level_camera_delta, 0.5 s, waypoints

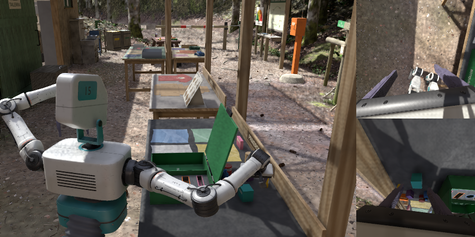R 338 762 1305, 6 78 62, -100 2 8, 80. L -549 644 1613, 0 100 0, 96 0 28, 128. Base. Camera 903, 0 33 94, 100 -1 0

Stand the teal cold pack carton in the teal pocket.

R505501512503502501500 L500500500 B500500500
